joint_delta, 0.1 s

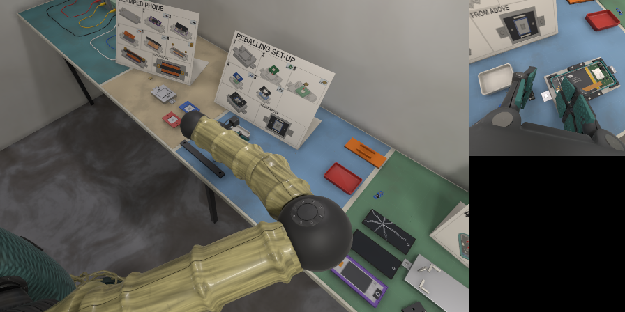R joints 115 48 55 117 59 84 128, 761 -310 78, 47 -45 -76, -79 -60 -13, 49. Torso joints 546. Base. Camera 218 -550 856, 52 26 -81, 44 -90 -1

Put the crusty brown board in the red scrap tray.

R492470526425666594587506 B500500500
